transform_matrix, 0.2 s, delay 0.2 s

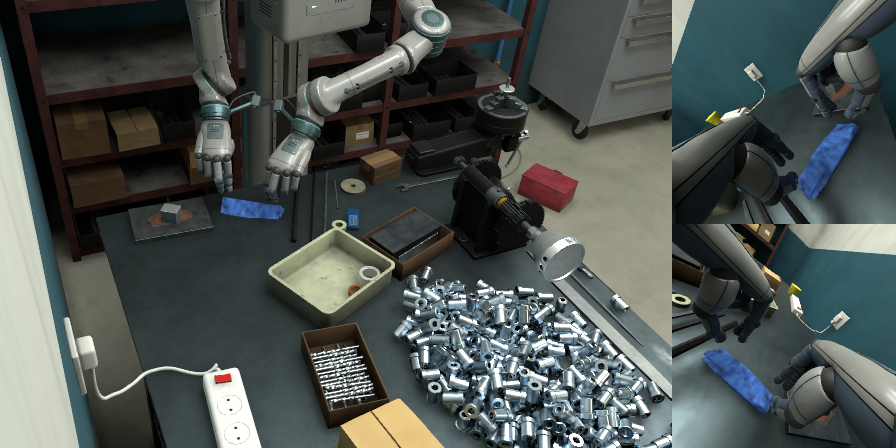R 323 -397 60, 13 -2 -99, 84 -53 13, 15, tips 15 32 122, 24 62 123, 6 63 123, -8 32 78, -18 32 71. L 408 -322 58, 1 -13 -99, -46 88 -12, 15, tips 15 -32 122, 24 -63 123, 6 -63 123, -8 -31 78, -18 -32 70. Camera 1434 -964 932, -62 49 -62, 58 81 6
right matrix: 0.525 0.840 0.135 0.323 0.850 -0.527 -0.023 -0.397 0.052 0.127 -0.991 0.060; gripper: 0.015; thumb: 0.015 0.032 0.122; index: 0.024 0.062 0.123; middle: 0.006 0.063 0.123; ring: -0.008 0.032 0.078; little: -0.018 0.032 0.071
left matrix: -0.885 -0.465 0.006 0.408 -0.461 0.877 -0.132 -0.322 0.056 -0.120 -0.991 0.058; gripper: 0.015; thumb: 0.015 -0.032 0.122; index: 0.024 -0.063 0.123; middle: 0.006 -0.063 0.123; ring: -0.008 -0.031 0.078; little: -0.018 -0.032 0.070

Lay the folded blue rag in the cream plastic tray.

right matrix: 0.527 0.840 0.131 0.329 0.848 -0.529 -0.022 -0.398 0.051 0.123 -0.991 0.059; gripper: 0.021; thumb: 0.015 0.029 0.122; index: 0.024 0.066 0.123; middle: 0.006 0.066 0.123; ring: -0.009 0.031 0.078; little: -0.018 0.033 0.071
left matrix: -0.879 -0.476 0.007 0.410 -0.473 0.871 -0.132 -0.316 0.056 -0.119 -0.991 0.061; thumb: 0.015 -0.033 0.122; middle: 0.006 -0.062 0.123; ring: -0.009 -0.031 0.078
